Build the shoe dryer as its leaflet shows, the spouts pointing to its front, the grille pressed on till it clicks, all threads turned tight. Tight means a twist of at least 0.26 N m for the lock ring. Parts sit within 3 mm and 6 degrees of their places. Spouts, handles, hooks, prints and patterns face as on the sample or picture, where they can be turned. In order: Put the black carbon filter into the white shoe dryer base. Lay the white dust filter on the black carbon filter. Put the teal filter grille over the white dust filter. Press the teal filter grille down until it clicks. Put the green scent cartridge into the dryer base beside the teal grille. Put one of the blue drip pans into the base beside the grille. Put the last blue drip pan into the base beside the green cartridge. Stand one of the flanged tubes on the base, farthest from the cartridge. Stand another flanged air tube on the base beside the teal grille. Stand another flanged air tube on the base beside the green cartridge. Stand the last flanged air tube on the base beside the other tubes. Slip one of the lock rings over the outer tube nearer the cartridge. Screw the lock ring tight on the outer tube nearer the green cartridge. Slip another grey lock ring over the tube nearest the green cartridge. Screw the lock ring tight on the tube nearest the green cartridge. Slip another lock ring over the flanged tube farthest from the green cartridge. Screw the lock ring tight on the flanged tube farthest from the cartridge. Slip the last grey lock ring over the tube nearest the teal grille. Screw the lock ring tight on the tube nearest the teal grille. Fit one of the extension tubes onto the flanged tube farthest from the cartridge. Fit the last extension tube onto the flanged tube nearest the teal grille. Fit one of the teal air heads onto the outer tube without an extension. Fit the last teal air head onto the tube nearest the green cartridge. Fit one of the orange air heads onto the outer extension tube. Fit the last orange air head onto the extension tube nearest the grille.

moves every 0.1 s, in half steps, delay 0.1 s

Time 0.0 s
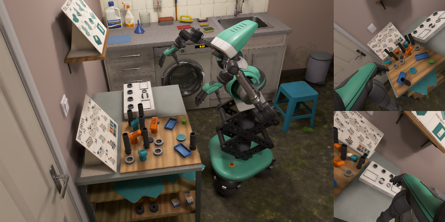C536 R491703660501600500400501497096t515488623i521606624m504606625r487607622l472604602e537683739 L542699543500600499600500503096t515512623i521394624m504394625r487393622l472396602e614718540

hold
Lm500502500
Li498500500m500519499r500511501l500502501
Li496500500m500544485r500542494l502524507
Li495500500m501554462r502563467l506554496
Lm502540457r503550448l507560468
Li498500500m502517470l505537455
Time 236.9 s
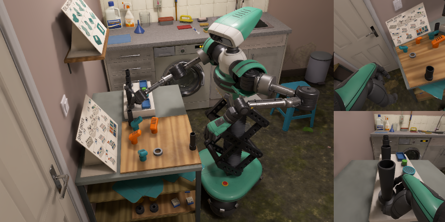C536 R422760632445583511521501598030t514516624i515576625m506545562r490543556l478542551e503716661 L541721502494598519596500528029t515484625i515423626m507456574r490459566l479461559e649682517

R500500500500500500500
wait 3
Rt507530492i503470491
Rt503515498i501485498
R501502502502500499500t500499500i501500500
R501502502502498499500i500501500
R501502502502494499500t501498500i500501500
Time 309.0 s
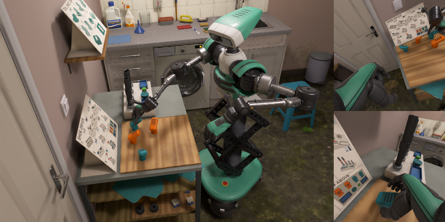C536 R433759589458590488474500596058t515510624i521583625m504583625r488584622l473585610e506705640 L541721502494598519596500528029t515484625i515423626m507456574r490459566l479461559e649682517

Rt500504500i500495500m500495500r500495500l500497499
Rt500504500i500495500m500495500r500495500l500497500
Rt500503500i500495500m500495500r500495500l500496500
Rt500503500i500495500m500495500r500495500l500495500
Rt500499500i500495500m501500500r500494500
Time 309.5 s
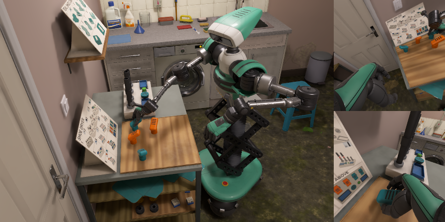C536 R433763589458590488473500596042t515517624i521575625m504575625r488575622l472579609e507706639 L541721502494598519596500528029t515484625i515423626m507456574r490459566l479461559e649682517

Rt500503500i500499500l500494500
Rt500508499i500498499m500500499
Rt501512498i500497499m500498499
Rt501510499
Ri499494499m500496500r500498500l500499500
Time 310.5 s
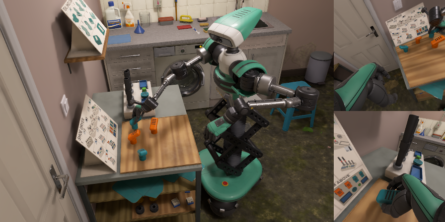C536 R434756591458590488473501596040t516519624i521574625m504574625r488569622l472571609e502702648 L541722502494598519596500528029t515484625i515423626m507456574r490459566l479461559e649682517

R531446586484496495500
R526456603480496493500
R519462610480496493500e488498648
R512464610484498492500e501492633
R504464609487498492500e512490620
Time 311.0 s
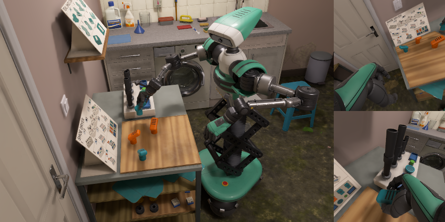C536 R441744610462589475471514594040t516519624i521574625m504574625r487569622l472571609e496703677 L541721502494598519596500528029t515484625i515423626m507456574r490459566l479461559e649682517

R498464608488500494500e520488612
R494462609492500496500e526484603
R492462608495502496500e529482590
R488460606e531480579
R484460603502504499500e531478569
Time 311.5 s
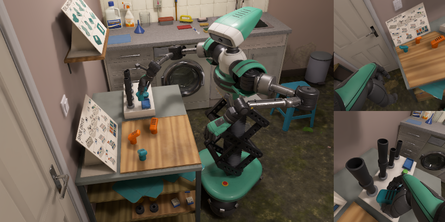C536 R441734640466588466471525593040t516519624i521574625m504574625r487569622l472571609e503698709 L541721502494598519596500528029t515484625i515423626m507456574r490459566l479461559e649682517

R480458601504506502500t499510498e531474562
R478458598508508504500
R475456598511508504500
R471456596515510504500
R468456595518510504500
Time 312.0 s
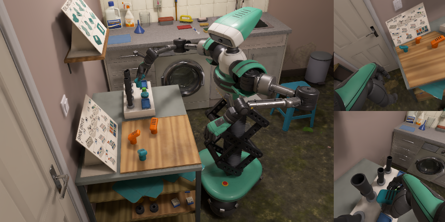C536 R435723667463589473476519595040t515519624i521574625m504574625r487569622l472571609e510692722 L541721502494598519596500528029t515484625i515423626m507456574r490459566l479461559e649682517

R466456592519512506500
R462458590522514506500
R455458588519510506500e505482506
R450460587512506503500e505480506
R442466580e500484500
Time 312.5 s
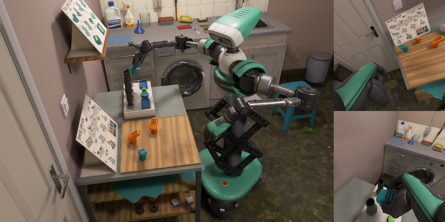C536 R426713688458590491484503599040t515519624i521574625m504574625r487569622l472571609e512689724 L541721502494598519596500528029t515484625i515423626m507456574r490459566l479461559e649682517

R437482566e489492488
R444504542e485498483
R462528516501500502500
R482532499
hold
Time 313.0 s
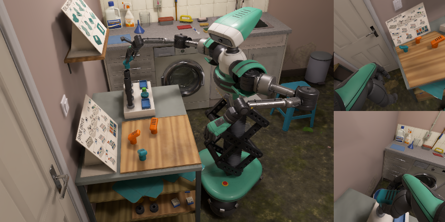C536 R413711703457590493485501599040t515519624i521574625m504574625r487569622l472571609e510687722 L541721502494598519596500528029t515484625i515423626m507456574r490459566l479461559e649683517

hold
hold
hold
R500502500t501520496i500490498m500494498
Rt502533490i500482496m500490497
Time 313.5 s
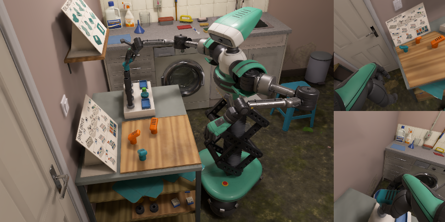C536 R412714703457590493485500599040t515519624i521574625m504574625r487569622l472571609e510688721 L541721502494598519596500528029t515484625i515423626m507456574r490459566l479461559e649682517

Rt504540485i500478494m500488496
R502500499r500499499
Rt504540485i499476494m500486496r500497499l500498500
Ri499476493r500496499
Ri499475493
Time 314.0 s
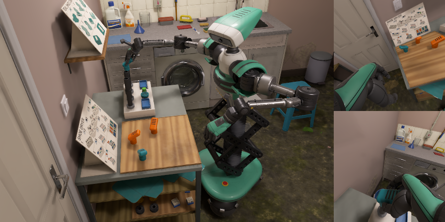C536 R412714703457590493485500599038t515521624i521574625m504574625r487569622l472570609e510688721 L541721502494598519596500528029t515484625i515423626m507456574r490459566l479461559e649682517

R500500500502500499500
R500502500
R502506499500498497500
R502510499
R500510500
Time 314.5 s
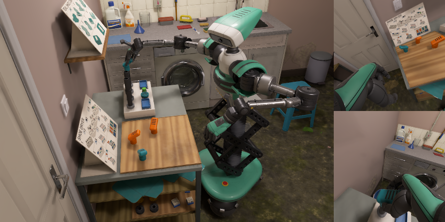C536 R412715702458590494485500599038t515521624i521573625m503574625r487568622l472569609e510689721 L541721502494598519596500528029t515484625i515423626m507456574r490459566l479461559e649682517

R500510500
R500512500
R500514500
R500514500
R500514500
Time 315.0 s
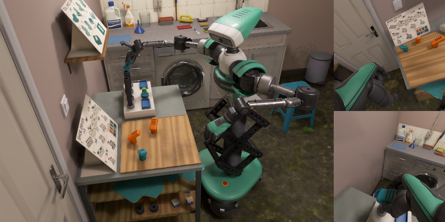C536 R412717702458590493485500599038t515521624i521574625m503574625r487568622l472569609e510690721 L541721502494598519596500528029t515484625i515423626m507456574r490459566l479461559e649682517

R500516500
R500516500
R500516500
R500514500t502540484m501486496r500498500
R500514500
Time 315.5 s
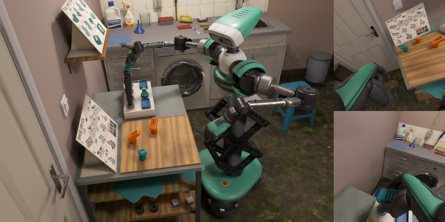C536 R412721702458590493485500599038t515521624i521574625m503574625r487568622l472569609e510691722 L541721502494598519596500528029t515484625i515423626m507456574r490459566l479461559e649682517

R500514500
R498518501
R497524500
R497528500
R497532500500500497500t504540484m500486496
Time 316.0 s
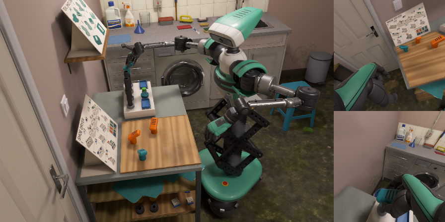C536 R412721702457590493485500599037t516521624i521574625m504574625r487567622l472569609e511691722 L541721502494598519596500528029t515484625i515423626m507456574r490459566l479461559e649682517

R497536502
R496538501
R494504502500500497500
hold
hold
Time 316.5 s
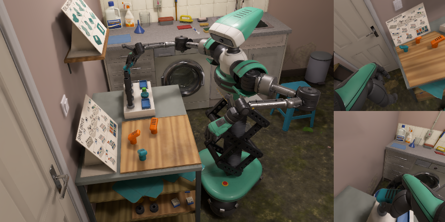C536 R413721702456590494485499599037t517522624i522574626m504574625r487566622l472569609e511691722 L542722502494598519596500528029t515484625i515423626m507456574r490459566l479461559e649682517

hold
R500506500499500498500
hold
Rt502525493i499485497m500491498
R498504501500500497500t500504500i500497500m500498500
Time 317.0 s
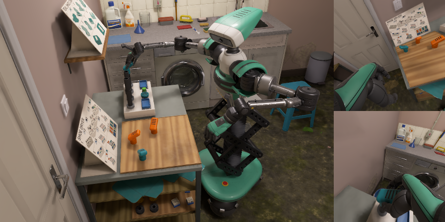C536 R412721702457590494485500599037t516522624i521574626m504574625r487567622l472569609e510691722 L541721502494598519596500528029t515484625i515423626m507456574r490459566l479461559e649683517

R500502500t500499500i500501500m500501500r500501500l500501500
Rt500499500i500502500m500502500r500502500l500502500
Rt500499500i500502500m500502500r500503500l500503500
Rt500498500i500502500m500502500r500504500l500503500
R500492500t499492500i500506500m500507500r500510500l500510500
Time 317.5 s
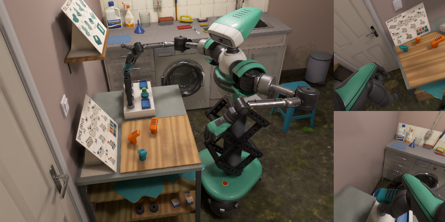C536 R412721702458591494485499599043t517519624i521577626m504577625r487568622l472571609e510691722 L541721502494598519596500528029t515484625i515423626m507456574r490459566l479461559e649683517

R500472500t499490500i500508500m500509500r500513500l500514500
R504450502499498498500t499493500i500505500m500506500r500512500
R516430505500488493500m500501500
R539430509502480489500i500499500
R569452506504476485500t500501500
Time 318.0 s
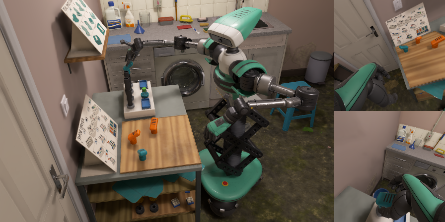C536 R414711703461592492480500598060t515509624i521584626m504584625r487584622l472585609e512688724 L541721502494598519596500528029t515484625i515423626m507456574r490459566l479461559e649682517

R592486500505474484500t500501500r501500500
R599514489505474484500
R595534474505474484500
R586546459505472484500
R576554449507472482500
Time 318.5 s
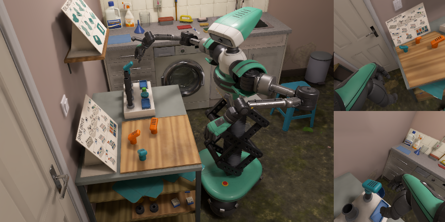C536 R435710701474596489461500592058t515510624i521583626m504584625r488584622l472585609e522687734 L541721502494598519596500528029t515484625i515423626m507456574r490459566l479461559e649682517

R566560439508474484500e516500511
R558562430508474484500
R546560421509474486500
R537562415509474486500 L500502500
R525560412509474486500
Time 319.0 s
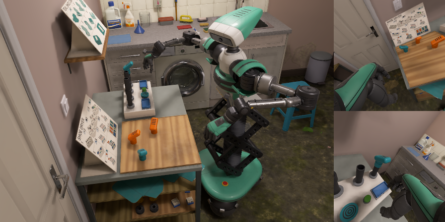C536 R452725685489599492440500580058t515510624i521583626m504584625r488584622l472585609e525688735 L541721502494598519596500528029t515484625i515423626m507456574r490459566l479461559e649682517

R515562417511474487500e454524457
R507564428509476488500e459518461
R499554448507482492500e469516468
R498528474502490496500e485510483
hold
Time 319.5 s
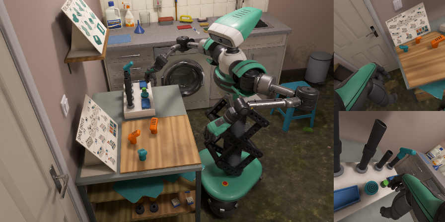C536 R456740666501600500425501566058t515510624i521583626m504584625r488584622l472585609e514694726 L541722502494598519596500528029t515484625i515423626m507456574r490459566l479461559e649683517

R501498502500500500500
hold
hold
B500502503
B501508513
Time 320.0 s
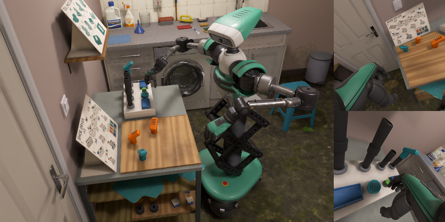C536 R456741665501600500424501565058t515510624i521583626m504584625r488584622l472585609e514694725 L541722502494598519596500528029t515484625i515423626m507456574r490459566l479461559e649683517

B502519530
B503530547
B503539560
B503543568
B502544570
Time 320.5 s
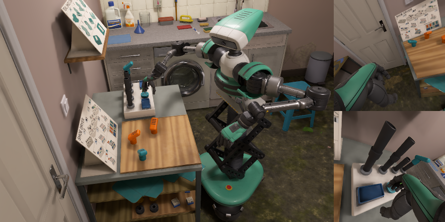C536 R455742638501600500416501555058t515510624i521583626m504584625r488584622l472585609e505694704 L558721486492598518592500540029t515484625i515423626m507456574r490459566l479461559e664683514

B502541565
B502535555
B502526541
B501514523
hold
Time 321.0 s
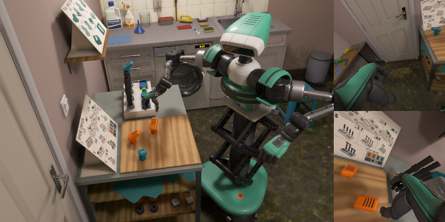C536 R462741587501600501406501535058t515510624i521583626m504584625r488584622l472585609e495694663 L596722462488598516581500559029t515484625i515423626m507456574r490459566l479461559e693683513

hold
hold
hold
hold
hold
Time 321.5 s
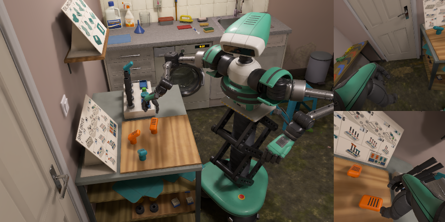C536 R461741587501600500406501535058t515510624i521583626m504584625r488584622l472585609e495694663 L596721463488598516580500559029t515484625i515423626m507456574r490459566l479461559e693683514

hold
hold
hold
hold
R498486487504494499500t500499500i500501500r500501500l500501500
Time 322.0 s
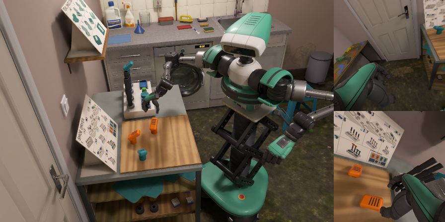C536 R461741587501600500406501535058t515510624i521583626m504584625r488584622l472585609e495694663 L596721462488598516580500559029t515484625i515423626m507456574r490459566l479461559e693683514

R496474471508488497500
R490476443510482497500
R485490419513476498500
R482500401518472497500
R480506395518470497500
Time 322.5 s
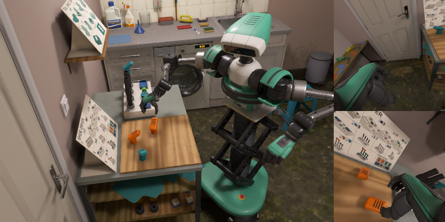C536 R459737577503600508403501523059t515510624i521584626m504584625r488585622l472586609e491694652 L596721462488598516580500559029t515484625i515423626m507456574r490459566l479461559e693683514

R480510393517470500500
R483516393518468501500e500492393
R482518391518468501500
R482520394517468503500
R483524393518470504500
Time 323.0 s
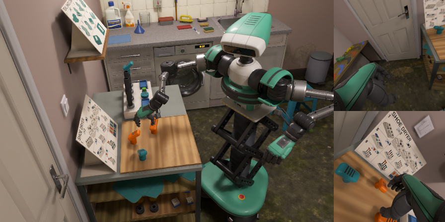C536 R454741547500596527400501494059t515510624i521584626m504584625r488585622l472586609e491694619 L596721462488598516580500559029t515484625i515423626m507456574r490459566l479461559e693682514

R483528396516470505500
R484534400516470505500
R486540413515472507500
R492548439510478507500
R496552468506484505500
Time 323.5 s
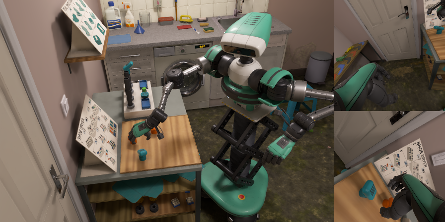C536 R450748525490591539404501471059t515510624i521584626m504584625r488585622l472586609e500695596 L596722462488598516580500559029t515484625i515423626m507456574r490459566l479461559e693682514

R497536490
hold
hold
hold
R502508503500498500500
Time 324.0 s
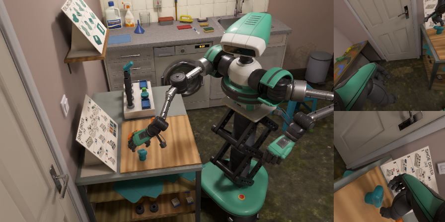C536 R449755521485590541406500465059t515510624i521584626m504584625r488585622l472586609e504698591 L596722462488598516580500559029t515484625i515423626m507456574r490459566l479461559e693682514

R503518508
R503530510500498500500
R503536508t500503500i500498500m500497500r500498500l500498500
R501532504t500505500i500496500m500495500r500495500l500496500
R501522502t500505500m500495500l500496500
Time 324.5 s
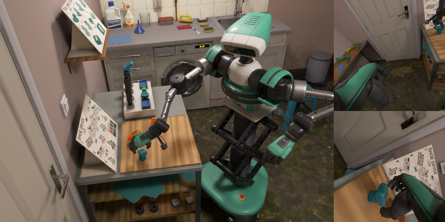C536 R449760523484590541407500463058t515510624i521584626m504583626r488585622l472586610e503701593 L596722462488598516580500559029t515484625i515423626m507456574r490459566l479461559e693682514

R500510500t500505500i500496500m500495500r500495500l500496500
Rt500504500i500495500m500495500r500495500l500496500
Rt500504500i500494500m500495500r500495500l500496500
Rt500504500i500494500m500495500r500495500l500496500
Rt500504500i500493500m500494500r500494500l500496500
